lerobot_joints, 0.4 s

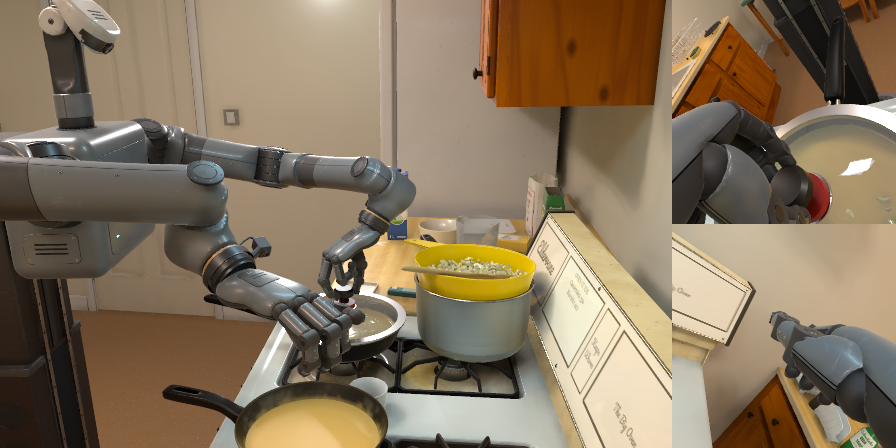R joints 110 121 -115 127 -143 62 -96, 504 -468 1164, 31 -26 -91, 71 -58 41, 0, tips 66 95 79, 27 81 104, 6 85 110, -16 79 105. L joints 68 33 -57 78 110 -102 -96, 526 39 1052, 0 0 -100, 91 42 0, 32, tips 17 -22 124, 26 -71 125, 6 -68 124, -14 -42 57. Torso joints 770. Base. Camera 568 -1065 1507, -5 96 -28, 100 4 -3
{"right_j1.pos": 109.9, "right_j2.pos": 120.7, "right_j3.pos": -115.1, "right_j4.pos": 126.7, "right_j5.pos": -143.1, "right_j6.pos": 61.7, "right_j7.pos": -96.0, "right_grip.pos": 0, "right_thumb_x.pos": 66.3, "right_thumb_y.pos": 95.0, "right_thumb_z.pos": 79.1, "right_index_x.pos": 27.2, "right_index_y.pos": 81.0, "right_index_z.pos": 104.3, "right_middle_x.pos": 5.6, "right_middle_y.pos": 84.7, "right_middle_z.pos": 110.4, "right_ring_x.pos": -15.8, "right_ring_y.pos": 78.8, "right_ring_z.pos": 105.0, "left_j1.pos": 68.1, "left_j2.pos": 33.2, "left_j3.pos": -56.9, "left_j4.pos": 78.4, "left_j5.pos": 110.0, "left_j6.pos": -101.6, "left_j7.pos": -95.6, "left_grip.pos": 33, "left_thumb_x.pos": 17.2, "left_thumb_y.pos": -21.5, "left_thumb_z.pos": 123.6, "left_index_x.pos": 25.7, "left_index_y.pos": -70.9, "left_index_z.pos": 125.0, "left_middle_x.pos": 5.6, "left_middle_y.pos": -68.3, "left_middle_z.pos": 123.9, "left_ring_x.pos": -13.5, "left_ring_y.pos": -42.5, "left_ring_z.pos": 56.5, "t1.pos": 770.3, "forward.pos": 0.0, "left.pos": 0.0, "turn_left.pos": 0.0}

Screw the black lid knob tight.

{"right_j1.pos": 109.9, "right_j2.pos": 120.8, "right_j3.pos": -115.1, "right_j4.pos": 126.8, "right_j5.pos": -143.1, "right_j6.pos": 61.6, "right_j7.pos": -96.0, "right_grip.pos": 0, "right_thumb_x.pos": 66.2, "right_thumb_y.pos": 95.0, "right_thumb_z.pos": 79.1, "right_index_x.pos": 27.5, "right_index_y.pos": 81.1, "right_index_z.pos": 104.4, "right_middle_x.pos": 5.6, "right_middle_y.pos": 84.9, "right_middle_z.pos": 110.4, "right_ring_x.pos": -16.2, "right_ring_y.pos": 79.0, "right_ring_z.pos": 105.0, "left_j1.pos": 69.2, "left_j2.pos": 31.5, "left_j3.pos": -57.4, "left_j4.pos": 76.7, "left_j5.pos": 109.6, "left_j6.pos": -104.9, "left_j7.pos": -100.3, "left_grip.pos": 17, "left_thumb_x.pos": 18.8, "left_thumb_y.pos": -38.4, "left_thumb_z.pos": 119.5, "left_index_x.pos": 24.7, "left_index_y.pos": -60.0, "left_index_z.pos": 122.1, "left_middle_x.pos": 5.6, "left_middle_y.pos": -63.4, "left_middle_z.pos": 121.9, "left_ring_x.pos": -13.4, "left_ring_y.pos": -42.2, "left_ring_z.pos": 56.7, "t1.pos": 770.4, "forward.pos": 0.0, "left.pos": 0.0, "turn_left.pos": 0.0}
